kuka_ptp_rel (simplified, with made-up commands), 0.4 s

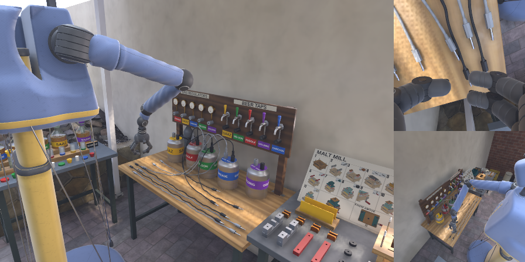R joints 75 3 -123 95 -45 -18 14, 547 200 118, 1 21 -98, -96 28 5, 22, tips 0 -23 159, 15 22 160, -15 22 160. Torso joints 938. Base. Camera -210 -1355 845, 61 73 -31, 77 -63 2

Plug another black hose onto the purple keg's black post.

PTP_REL {A1 -4.23, A2 -5.82, A3 -1.71, A4 -11.30, A5 0.96, A6 7.60, A7 -22.27}
GRIP(22.6)
SET_base({forward 0.0, left -0.1, turn_left -0.05})
